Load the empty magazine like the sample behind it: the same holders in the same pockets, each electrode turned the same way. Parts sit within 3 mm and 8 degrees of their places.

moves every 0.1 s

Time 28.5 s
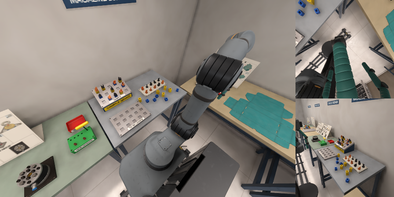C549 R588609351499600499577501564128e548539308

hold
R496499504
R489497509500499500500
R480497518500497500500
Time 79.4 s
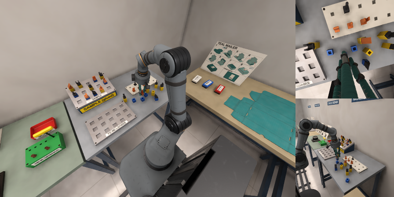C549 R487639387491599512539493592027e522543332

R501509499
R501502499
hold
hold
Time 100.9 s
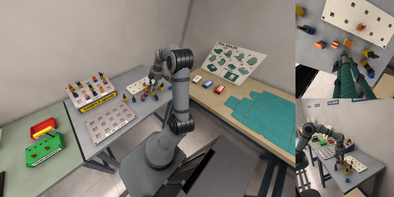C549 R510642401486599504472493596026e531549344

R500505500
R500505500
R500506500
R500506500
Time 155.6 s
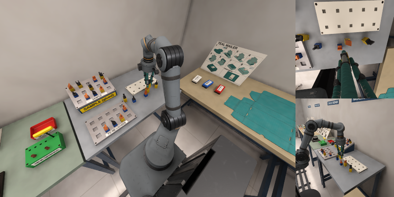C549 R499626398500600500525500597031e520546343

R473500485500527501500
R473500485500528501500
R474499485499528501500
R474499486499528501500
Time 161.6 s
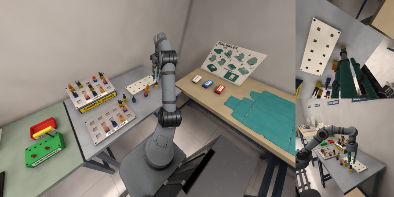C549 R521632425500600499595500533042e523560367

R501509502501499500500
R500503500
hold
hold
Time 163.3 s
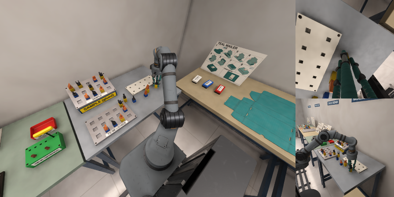C549 R520652426500600500595500531032e524564369

hold
hold
hold
R500499500500500500490
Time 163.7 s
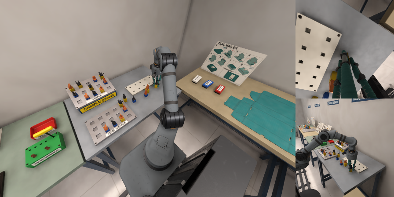C549 R520652426500600500595500531031e524564369

R500498500
R499490500
R499480499
R497467496500499500500
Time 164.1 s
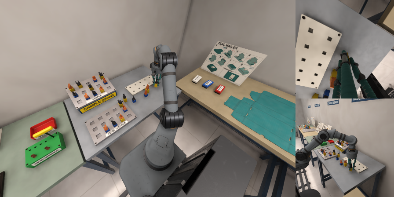C549 R520647426500600500595500532031e524563368

R493458492500498500500e497488489
R485454484500496500500e493484484
R478455476500494499500e489481478
R470465468499493499500e487479474
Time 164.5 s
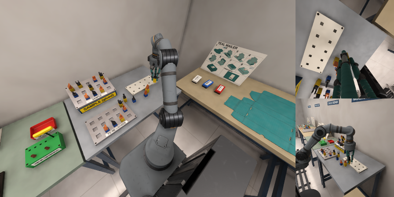C549 R514628420500600502593499537031e521555360

R464477462498491500500e487480471
R461488460498489500500e488482470
R460495458499489500500e490485470
R461498458499488500500
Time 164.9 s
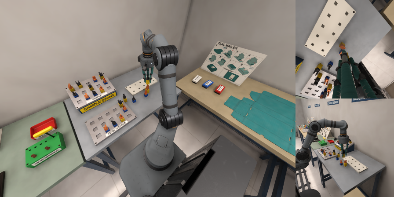C549 R498622403501600501586499550031e517547347

R461500459499487500500
R461500461499487501500
R461501461499487501500
R462500461499487500500
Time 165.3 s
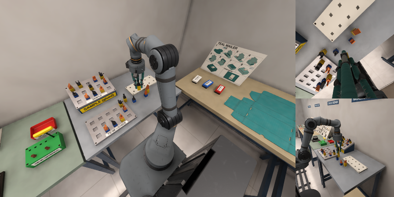C549 R481622386500600501575499566031e513543336

R461500461499487500500
R462500461499487500500
R462500461499487500500
R462500461499487500500
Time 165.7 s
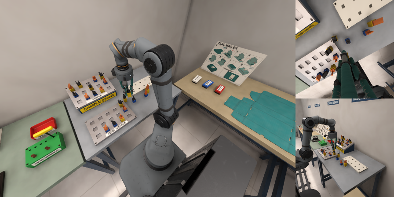C549 R464622369501600501560499580031e507541329

R461501460499488500500
R461503459499489500500
R462506459499489501500
R462513460499490501500
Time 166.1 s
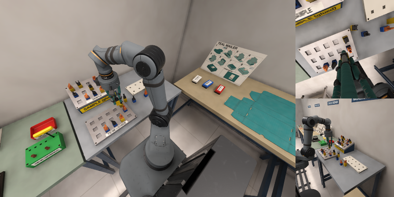C549 R446623351501600501545499589031e499541326

R466521464499492501500
R474529473499494501500
R483533483499496501500e481509501
R491528491499498501500
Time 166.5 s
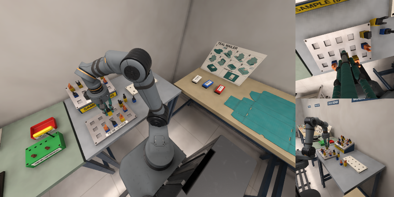C549 R435635339501600500536499593031e488543325

R497520497500499501500
R500511500
hold
hold
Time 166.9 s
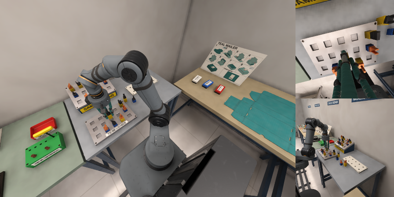C549 R434641338500600501535499594031e486544325

hold
hold
hold
R499506501500499500500
R498511501500498500500
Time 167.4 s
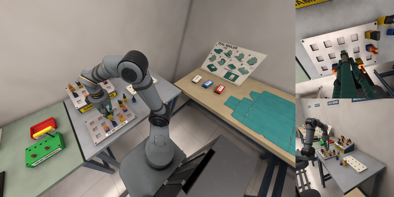C549 R433642338500600501534499594031e486545325

R499512500
R500510500
R501507499
R500505500
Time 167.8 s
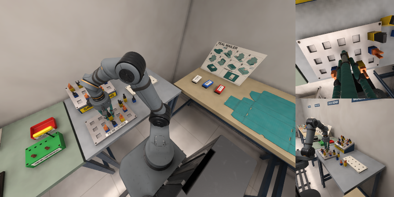C549 R433646338500600500533499594031e484546325

R500505500
R500506500
R500505501
R500506501
